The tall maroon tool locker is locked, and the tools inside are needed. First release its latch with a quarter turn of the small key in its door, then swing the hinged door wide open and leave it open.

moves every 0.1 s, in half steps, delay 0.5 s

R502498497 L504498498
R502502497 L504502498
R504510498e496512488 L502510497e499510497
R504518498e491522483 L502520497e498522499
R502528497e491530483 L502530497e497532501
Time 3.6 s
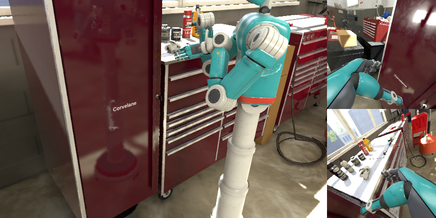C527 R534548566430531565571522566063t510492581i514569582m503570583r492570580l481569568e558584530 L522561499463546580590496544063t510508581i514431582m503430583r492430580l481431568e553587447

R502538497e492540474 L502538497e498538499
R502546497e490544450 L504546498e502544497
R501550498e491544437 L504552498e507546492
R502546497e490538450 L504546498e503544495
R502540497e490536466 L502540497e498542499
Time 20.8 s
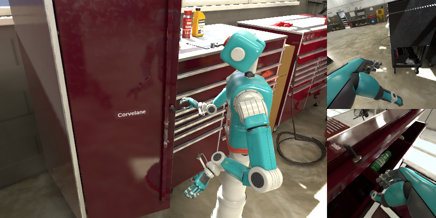C527 R527655570414550505451414514018t510517582i514545582m502545582r492546580l482547572e597613568 L530681440437574523534500594063t510508581i514431582m503430583r492430580l481431568e587640409

R497498447500476493500
R507496441499480495500
R510496441499482495500
R509496426499478495500
R508494414500472493500
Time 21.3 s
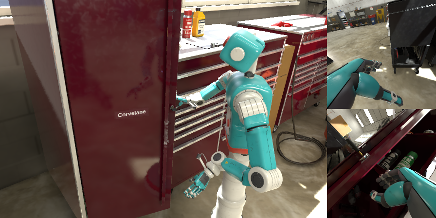C527 R514656568429564471435424491018t510517582i514545582m502545582r492546580l482547572e588615568 L530681440437574523534500594063t510508581i514431582m503430583r492430580l481431568e588640409

R501490405500468493500
R494486401502466492500i500502501
R491482399502466492500
R492478397500470493500
R493476398501478494500
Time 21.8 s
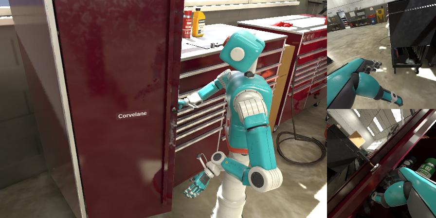C527 R516656551440567457434428479017t509517582i514544582m502545582r492546580l482547572e587613569 L530681440437574523534500594063t510508581i514431582m503430583r492430580l481431568e588640409

R493474398502486497500
R492470400501490498500
R490470401501490498500i500501500
R485472400501490498500
R481472400501490498500
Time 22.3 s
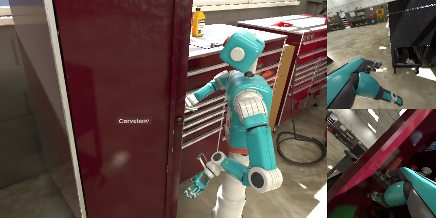C527 R514652524460572443438433459018t509517582i514544583m502545582r492546580l482547572e581616568 L530681440437574523534500594063t510508581i514431582m503430583r492430580l481431568e588640409

R477472402501492498500
R474474403501494498500
R473478402i500502500
R470478403499498497500
R467478403i500503500
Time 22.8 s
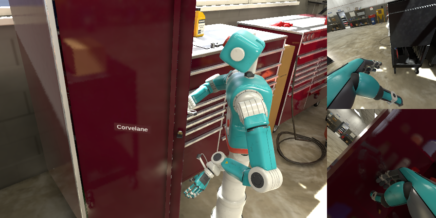C527 R511645497467573440441435452017t509517582i514543583m502545582r492546580l482547572e566619563 L530681440437574523534500594063t510508581i514431582m503430583r492430580l481431568e588640409

R465480407 L499500502
R464480413500502500500 L481500508
R465480423i500499500 L462498517
R466484436500502500500 L442498526
R471488448 L428498531
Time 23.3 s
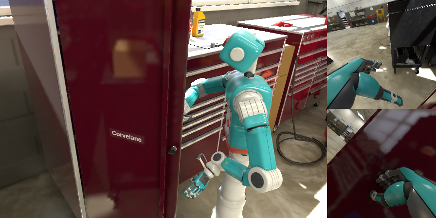C527 R503639471472574439441437450017t509517582i514544582m502545582r492546580l482547572e546620546 L530681440437574523534500594063t510508581i514431582m503430583r492430580l481431568e588640409

R477488461497502501500 L417498525
R488490474 L413498513e433510530
R508494498 L419498491
R530498520 L428498473
R551498540 L440498464500496500500
